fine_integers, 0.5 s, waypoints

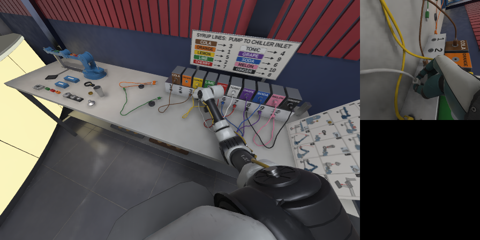R 625 -454 40, 39 -47 -79, 76 65 -1, 3, tips 15 33 124, 17 58 126, 6 46 62, -10 44 55, -22 42 51. Base. Head -25 48. Camera 78 -37 600, 58 -28 -76, -42 -91 1
62512,-45434,3959,10539,22873,-3703,320,1513,3349,12437,1709,5775,12608,637,4563,6247,-986,4362,5520,-2185,4186,5058,0,0,0,-4364,8380

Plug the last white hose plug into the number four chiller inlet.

62837,-45939,4047,10547,22850,-3734,51,1958,6761,10853,2336,2333,10790,638,4564,6261,-1011,4312,5566,-2150,4185,5067,4,-4,-1,-4357,8380
